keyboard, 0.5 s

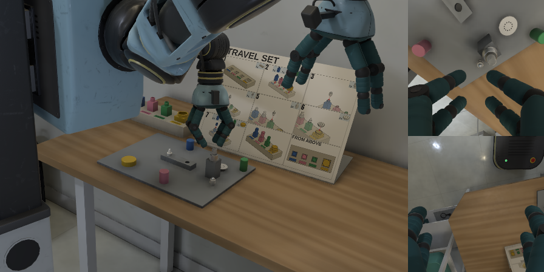R 201 213 673, 0 100 0, -69 0 73, 112, tips 19 -66 131, 19 66 131, -19 66 131, -19 -66 131. L 41 467 1031, 5 98 -20, 96 1 27, 23, tips 19 20 131, 19 -19 131, -19 -20 131, -19 20 131. Base. Camera 1350, 2 41 91, 100 -6 0

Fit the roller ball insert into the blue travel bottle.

L> d10 f39 s20 i1 e4
